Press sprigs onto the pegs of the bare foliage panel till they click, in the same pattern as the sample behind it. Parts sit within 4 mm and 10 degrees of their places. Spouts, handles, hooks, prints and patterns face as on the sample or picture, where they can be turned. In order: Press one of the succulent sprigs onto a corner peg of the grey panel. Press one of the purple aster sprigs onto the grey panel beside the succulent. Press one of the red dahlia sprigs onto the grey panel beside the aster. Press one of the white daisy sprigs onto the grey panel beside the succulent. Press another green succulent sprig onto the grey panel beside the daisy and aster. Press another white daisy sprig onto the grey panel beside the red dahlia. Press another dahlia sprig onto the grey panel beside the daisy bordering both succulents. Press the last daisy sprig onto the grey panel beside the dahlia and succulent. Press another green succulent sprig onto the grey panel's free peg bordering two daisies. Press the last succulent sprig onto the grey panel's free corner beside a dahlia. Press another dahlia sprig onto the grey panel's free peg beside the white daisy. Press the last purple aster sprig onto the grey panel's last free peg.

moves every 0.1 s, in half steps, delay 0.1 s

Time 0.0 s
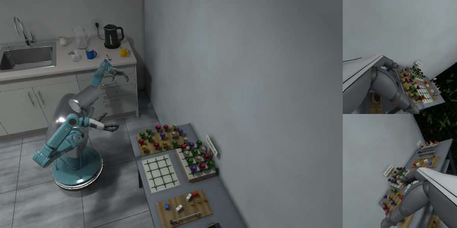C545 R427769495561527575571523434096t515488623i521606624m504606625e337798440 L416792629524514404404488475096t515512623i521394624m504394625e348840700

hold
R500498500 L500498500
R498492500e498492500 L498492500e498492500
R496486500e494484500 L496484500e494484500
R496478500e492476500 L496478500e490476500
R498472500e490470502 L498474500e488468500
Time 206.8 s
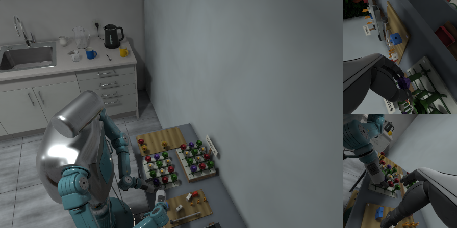C545 R508812389502597526509474596096t515488623i521606624m504606625e449780314 L499843433544551574419488557037t515480625i522430626m503428626e439802480

L498512500
L498508500
L500504500
hold
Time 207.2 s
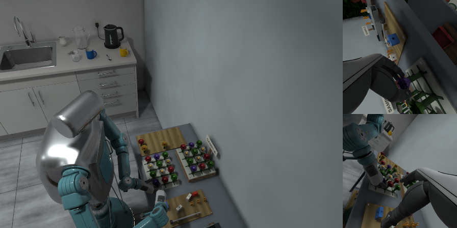C545 R508812389502597526509474596096t515488623i521606624m504606625e449780314 L499845433545551574419488557037t515480625i522430626m503428626e439802480

hold
Lt500494499i499502499m501503499
L500500500t500498500i500501500m500501500
Lt500501500i500499500m500499500
Lt500501500i500498500m500499500
Lt500502500i500498500m500498500
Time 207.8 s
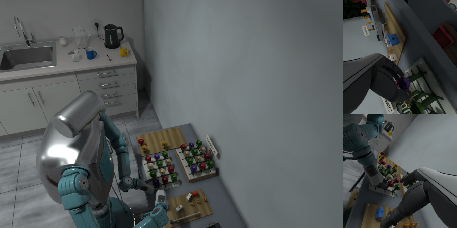C545 R508812389502597526509474596096t515488623i521606624m504606625e449780314 L499845433544551573419488557040t515482625i522428626m503426626e439802480

Lt500502500i500497500m500497500
Lt500505500i500493500m500494500
Li500492500
hold
Lm501499499
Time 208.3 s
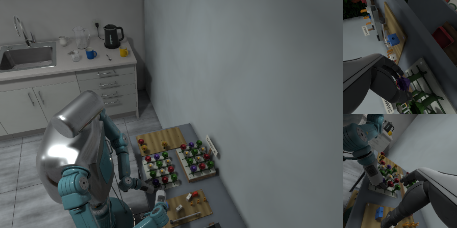C545 R508812389502597526509474596096t515488623i521606624m504606625e449780314 L499845433544551573419488557050t515486625i522421626m503421626e439802480

Lt500500499
Li499500500
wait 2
L500498500498500500500
L502496502488498506500
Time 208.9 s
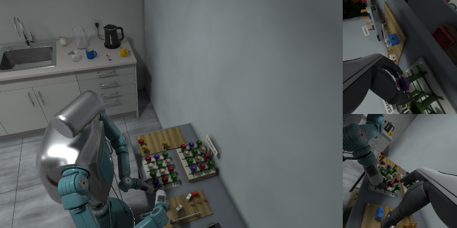C545 R508812389502597526509474596096t515488623i521606624m504606625e449780314 L499845433545552573419489557052t515487624i521420626m504420625e439802480

L502494504476498513500
L502494504469498515500e503500536
L504494504467498515500
L504494504467498515500
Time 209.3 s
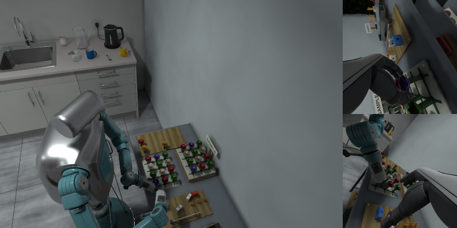C545 R508812389502597526509474596096t515488623i521606624m504606625e449780314 L499844433537570561419492558052t515487624i521420626m504420625e439803486

L504494506469498515500
L504496506469498515500
L504496506469498515500
L504494506469498515500
